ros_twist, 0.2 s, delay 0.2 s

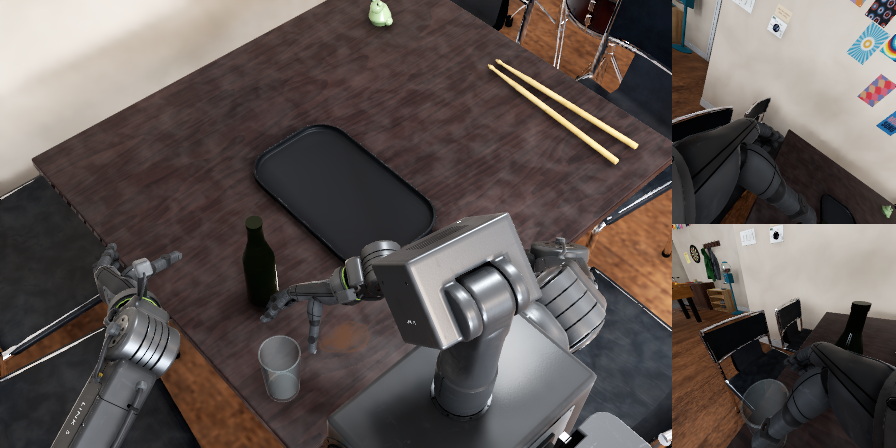R 422 -33 156, -13 66 -74, 98 19 0, 81, tips 13 -10 103, 18 89 104, 3 90 105, -11 90 102, -24 88 86. L 512 138 432, 46 -81 -35, -81 -55 21, 81, tips 13 10 103, 18 -89 104, 3 -89 105, -11 -90 102, -24 -88 86. Camera -193 394 1365, 48 -41 -78, -66 -75 -1

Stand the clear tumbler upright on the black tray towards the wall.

right_twist: {linear: {x: -0.007, y: 0.037, z: -0.074}, angular: {x: 0.00, y: 0.00, z: 0.00}}
right_gripper: {position: 0.081}
right_thumb: {thumb_x: 0.000, thumb_y: 0.000, thumb_z: 0.000}
right_index: {index_x: 0.000, index_y: 0.000, index_z: 0.000}
right_middle: {middle_x: 0.000, middle_y: 0.000, middle_z: 0.000}
right_ring: {ring_x: 0.000, ring_y: 0.000, ring_z: 0.000}
right_little: {little_x: 0.000, little_y: 0.000, little_z: 0.000}
left_twist: {linear: {x: 0.000, y: 0.000, z: 0.000}, angular: {x: 0.00, y: 0.00, z: 0.00}}
left_gripper: {position: 0.081}
left_thumb: {thumb_x: 0.000, thumb_y: 0.000, thumb_z: 0.000}
left_index: {index_x: 0.000, index_y: 0.000, index_z: 0.000}
left_middle: {middle_x: 0.000, middle_y: 0.000, middle_z: 0.000}
left_ring: {ring_x: 0.000, ring_y: 0.000, ring_z: 0.000}
left_little: {little_x: 0.000, little_y: 0.000, little_z: 0.000}
